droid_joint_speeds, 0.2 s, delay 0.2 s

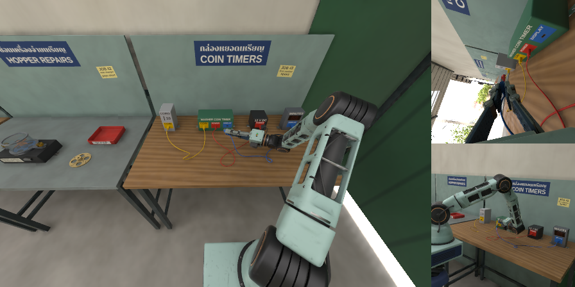R joints 36 57 15 98 -99 -75 88, 610 45 135, 44 90 -9, 40 -28 -87, 11. Torso joints 360. Base. Camera 2 134 650, 71 -1 -70, -2 -100 0

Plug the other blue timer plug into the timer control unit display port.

[0.01, 0.22, 0.08, -0.21, 0.57, 0.29, 0.70, 1.00, 0.000, 0.000, 0.000, 0.00]
